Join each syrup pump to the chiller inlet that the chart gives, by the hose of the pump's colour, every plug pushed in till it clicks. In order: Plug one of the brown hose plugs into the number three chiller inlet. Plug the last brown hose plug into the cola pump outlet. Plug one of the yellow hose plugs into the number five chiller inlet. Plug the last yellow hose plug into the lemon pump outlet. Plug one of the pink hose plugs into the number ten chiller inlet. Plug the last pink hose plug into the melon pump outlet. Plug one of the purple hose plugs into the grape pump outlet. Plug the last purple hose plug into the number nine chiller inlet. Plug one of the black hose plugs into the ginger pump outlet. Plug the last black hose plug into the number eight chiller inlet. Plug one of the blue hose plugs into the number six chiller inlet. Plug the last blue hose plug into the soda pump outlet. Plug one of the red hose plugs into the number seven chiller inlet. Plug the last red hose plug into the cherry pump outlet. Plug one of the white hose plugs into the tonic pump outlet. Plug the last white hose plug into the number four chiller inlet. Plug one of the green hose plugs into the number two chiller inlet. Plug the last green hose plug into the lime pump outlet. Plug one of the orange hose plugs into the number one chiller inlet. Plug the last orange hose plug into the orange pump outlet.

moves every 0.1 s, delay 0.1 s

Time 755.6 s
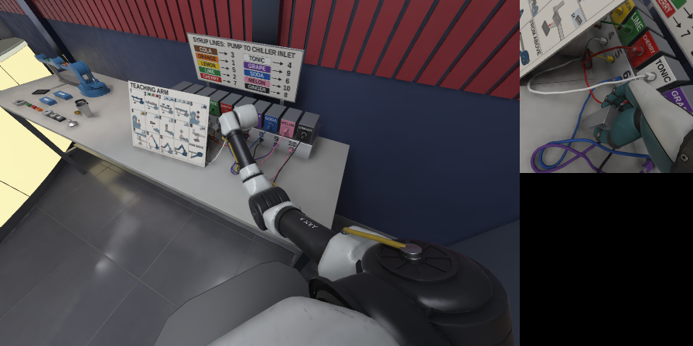C550 R474631402501600500462500592038t515520625i521573626m505573626r488567622l473568609e505606307 E475548

R499498499t500490500i500511500m500511500l501513500
Rr500509499l501506499
Rl500505499
Rr500501500
hold
hold
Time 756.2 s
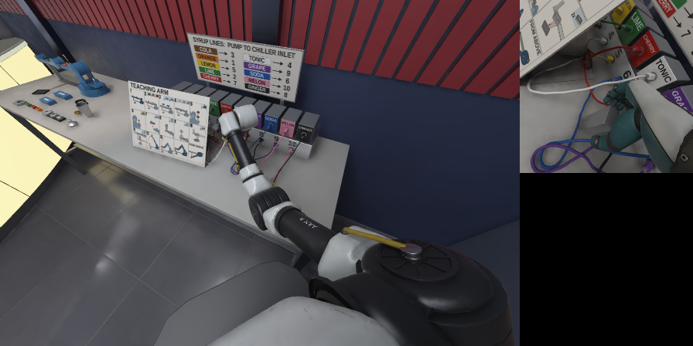C550 R474631402500600500462500592063t515508625i521586626m504586626r487586622l472588609e505606307 E475548

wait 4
R500495499
R500490498
R500482499
R499475499
R499469499
R499465498
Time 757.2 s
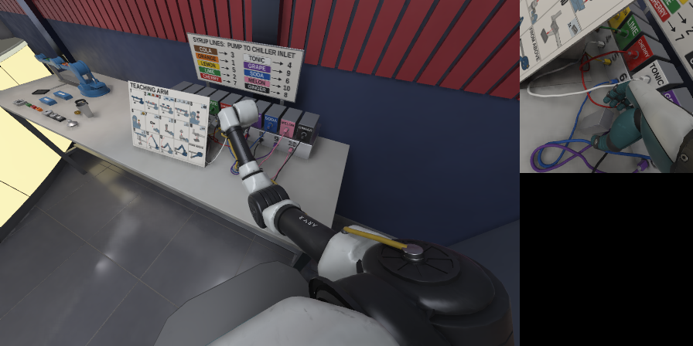C550 R474626402501600500462500592063t515508625i521586626m504586626r487586622l472588609e505604309 E475548

R504459498500500503500
R511448498501500509500
R522443498502500513500
R533446497502499513500
R543455494502499510500
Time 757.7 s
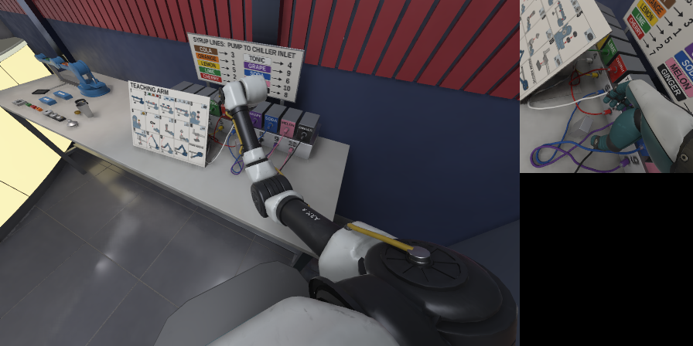C550 R478604402490600501462495592063t515508625i521586626m505586626r487586622l472588609e508600314 E475548

R550465491501498507500
R555474488500498504500
R558479487
R559482485500499499500
R558484483499499496500
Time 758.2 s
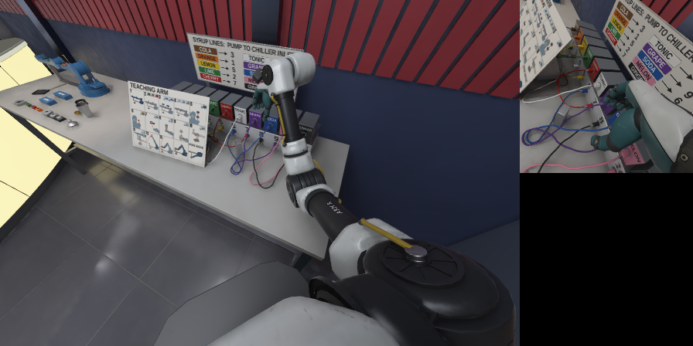C550 R502588398479598503461489591063t515508625i521586626m505586626r487586622l472588609e534600320 E475548

R557484482499499494500
R556484481499500493500
R555484480499501492500
R555483478498502490500
R548484480498502490500
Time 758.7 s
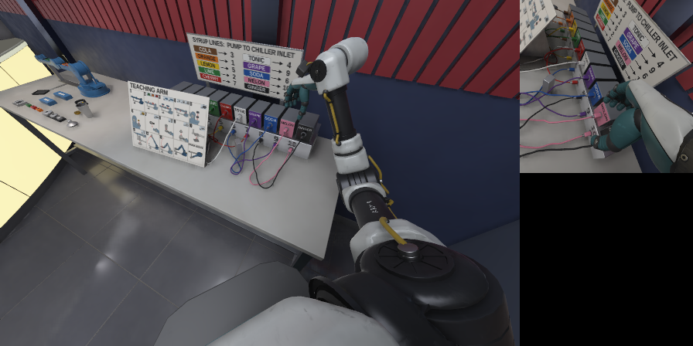C550 R531581389489599502460493591063t515508625i521586626m505586626r487586622l472588609e567594317 E475548

R535488485498502493500
R519493491499502496500
R507496496499501498500
hold
hold
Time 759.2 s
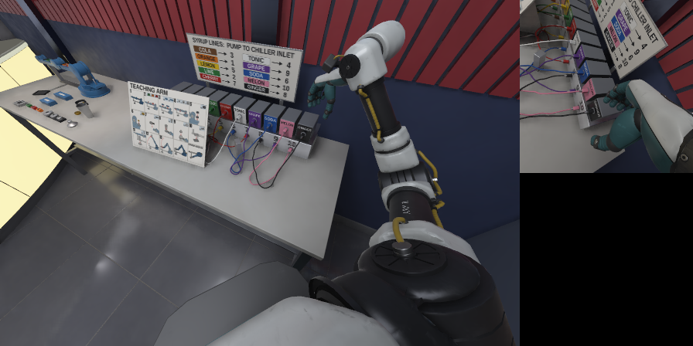C550 R547576383500600500462500593063t515508625i521586626m505586626r487586622l472588609e585584311 E475548

R499498499
hold
hold
hold
hold
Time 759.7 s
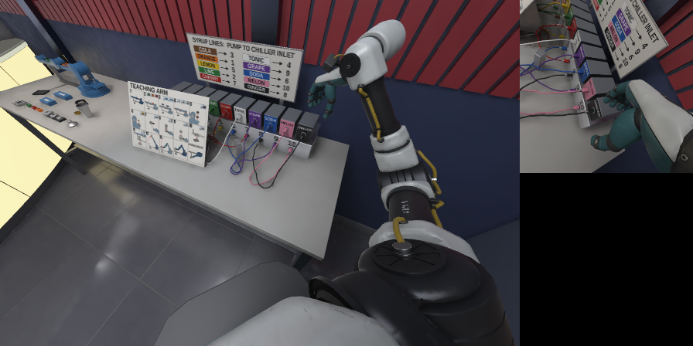C550 R547576383500600500462500592063t515508625i521586626m505586626r487586622l472588609e584584311 E475548

hold
hold
hold
hold
hold
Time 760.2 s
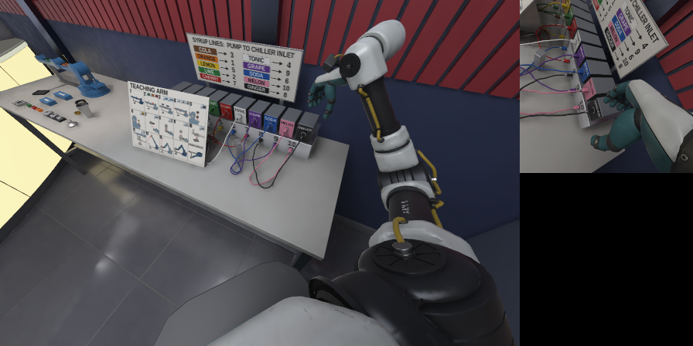C550 R547576383500600500462500592063t515508625i521586626m505586626r487586622l472588609e584584311 E475548

hold
hold
hold
hold
hold
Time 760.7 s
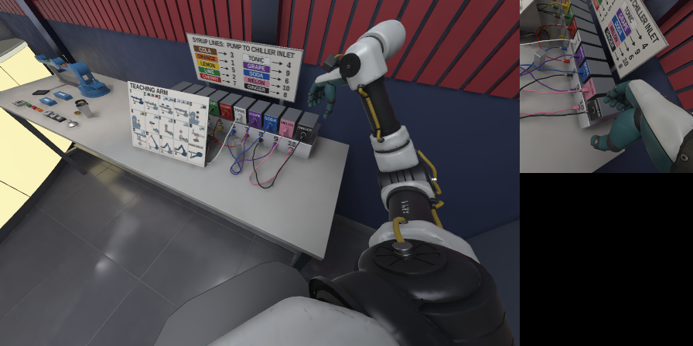C550 R547576383500600500462500592063t515508625i521586626m505586626r487586622l472588609e584584311 E475548

done
